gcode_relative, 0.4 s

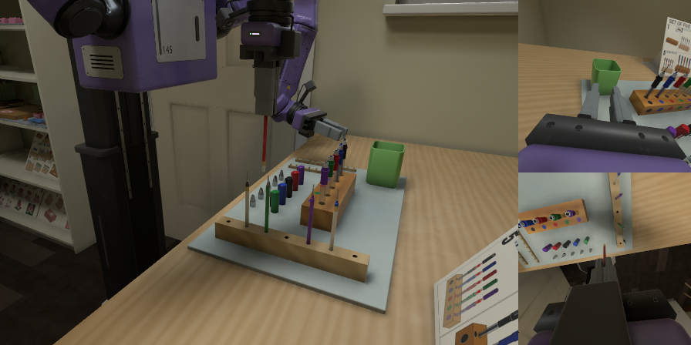R 432 -206 233, -1 -1 -100, -4 -100 1, 5. L 495 165 109, 93 -29 -21, -30 -96 0, 23. Base. Camera 630 -701 333, -36 86 -37, 92 39 2

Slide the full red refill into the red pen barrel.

T1 G91 G1 X54.0 Y78.7 Z15.9 A0.0 B0.0 C0.0 S0.0
